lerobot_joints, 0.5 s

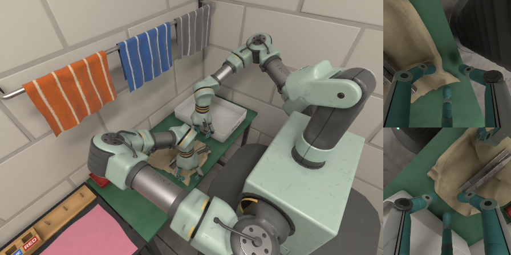R joints 109 37 -123 116 -102 69 -146, 442 -158 900, 0 11 -99, 94 34 3, 44, tips 0 -30 146, 26 15 146, -26 15 146. L joints 101 11 -119 116 -108 71 -92, 367 13 850, -6 0 -100, -99 -10 6, 50, tips 0 33 146, 28 -16 146, -28 -16 146. Torso joints 347. Base. Camera 49 362 1625, 45 -53 -72, -78 -62 -3
{"right_j1.pos": 108.8, "right_j2.pos": 36.7, "right_j3.pos": -123.0, "right_j4.pos": 115.7, "right_j5.pos": -102.0, "right_j6.pos": 68.9, "right_j7.pos": -146.5, "right_grip.pos": 31, "right_thumb_x.pos": 0.0, "right_thumb_y.pos": -29.7, "right_thumb_z.pos": 146.3, "right_index_x.pos": 25.9, "right_index_y.pos": 15.2, "right_index_z.pos": 146.4, "right_middle_x.pos": -25.8, "right_middle_y.pos": 14.7, "right_middle_z.pos": 146.2, "left_j1.pos": 100.7, "left_j2.pos": 10.5, "left_j3.pos": -119.3, "left_j4.pos": 115.7, "left_j5.pos": -108.1, "left_j6.pos": 70.6, "left_j7.pos": -92.3, "left_grip.pos": 35, "left_thumb_x.pos": 0.0, "left_thumb_y.pos": 33.1, "left_thumb_z.pos": 146.5, "left_index_x.pos": 28.3, "left_index_y.pos": -16.4, "left_index_z.pos": 146.3, "left_middle_x.pos": -28.2, "left_middle_y.pos": -16.5, "left_middle_z.pos": 146.1, "t1.pos": 346.9, "forward.pos": 0.0, "left.pos": 0.0, "turn_left.pos": 0.0}

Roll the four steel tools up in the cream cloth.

{"right_j1.pos": 108.8, "right_j2.pos": 36.7, "right_j3.pos": -123.0, "right_j4.pos": 115.7, "right_j5.pos": -102.0, "right_j6.pos": 68.9, "right_j7.pos": -146.5, "right_grip.pos": 31, "right_thumb_x.pos": 0.0, "right_thumb_y.pos": -30.0, "right_thumb_z.pos": 146.0, "right_index_x.pos": 26.2, "right_index_y.pos": 15.3, "right_index_z.pos": 146.5, "right_middle_x.pos": -26.2, "right_middle_y.pos": 14.8, "right_middle_z.pos": 146.3, "left_j1.pos": 99.4, "left_j2.pos": 9.3, "left_j3.pos": -120.2, "left_j4.pos": 114.8, "left_j5.pos": -110.0, "left_j6.pos": 70.0, "left_j7.pos": -90.8, "left_grip.pos": 35, "left_thumb_x.pos": 0.0, "left_thumb_y.pos": 33.4, "left_thumb_z.pos": 146.5, "left_index_x.pos": 28.7, "left_index_y.pos": -16.5, "left_index_z.pos": 146.4, "left_middle_x.pos": -28.5, "left_middle_y.pos": -16.8, "left_middle_z.pos": 146.2, "t1.pos": 346.9, "forward.pos": 0.0, "left.pos": 0.0, "turn_left.pos": 0.0}
